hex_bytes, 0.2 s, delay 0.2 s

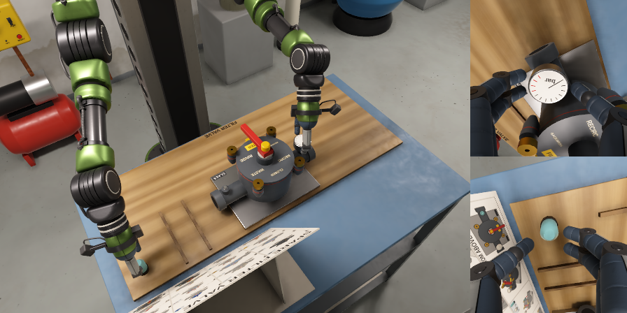R -279 816 324, 0 100 0, -42 0 91, 36, tips 0 -27 145, 12 26 147, -12 26 146. L 155 775 647, 0 100 0, -2 0 -100, 55, tips 0 37 145, 12 -35 146, -12 -36 147. Base. Camera 903, -4 79 61, 100 5 0

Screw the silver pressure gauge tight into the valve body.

800800800800800800B558008008008008008008008008007FD8047FC8047FF67098C8007C98008008257FF80082A7FF800800800
